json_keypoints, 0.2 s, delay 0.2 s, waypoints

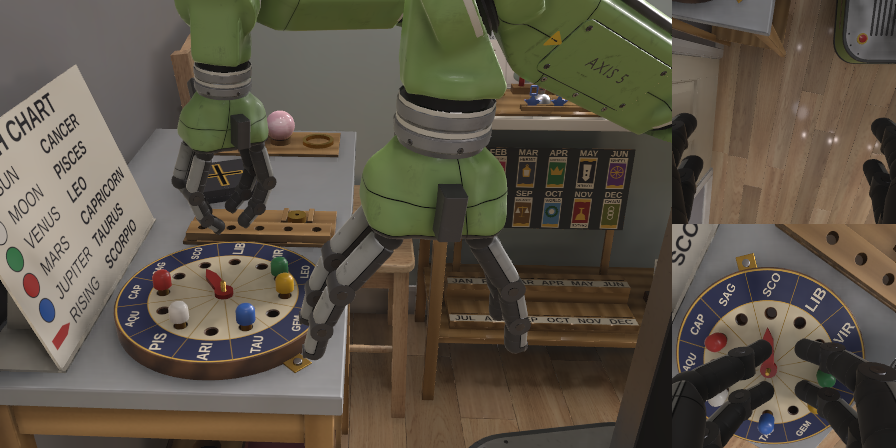R 598 -9 110, 7 -6 -100, -91 -41 -3, 16, tips 18 -16 147, 18 16 147, -18 16 147, -18 -16 147. L 453 313 171, 5 -6 -100, -100 2 -5, 126, tips 18 74 147, 18 -74 147, -18 -74 147, -18 74 147. Camera 563 709 474, -12 -87 -47, -99 13 0
{"right": {"points": [589.6, -1.3, 229.3, 614.1, -1.4, 110.4, 581.0, -16.3, 109.2], "thumb": [18.4, -16.2, 146.9], "index": [18.4, 16.2, 146.8], "middle": [-18.4, 16.1, 147.0], "ring": [-18.4, -16.3, 146.6]}, "left": {"points": [446.7, 320.2, 290.5, 380.2, 313.8, 166.9, 526.1, 311.2, 175.0], "thumb": [18.4, 74.0, 146.6], "index": [18.4, -74.1, 146.5], "middle": [-18.4, -74.1, 146.5], "ring": [-18.4, 74.1, 146.5]}}

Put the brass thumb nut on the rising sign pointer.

{"right": {"points": [515.1, -61.1, 231.1, 563.2, -84.5, 122.1, 533.3, -106.1, 119.8], "thumb": [18.4, -16.5, 146.9], "index": [18.4, 15.8, 146.7], "middle": [-18.4, 15.8, 147.1], "ring": [-18.4, -16.8, 146.6]}, "left": {"points": [446.0, 318.2, 291.2, 379.8, 313.8, 167.4, 525.6, 309.2, 175.8]}}
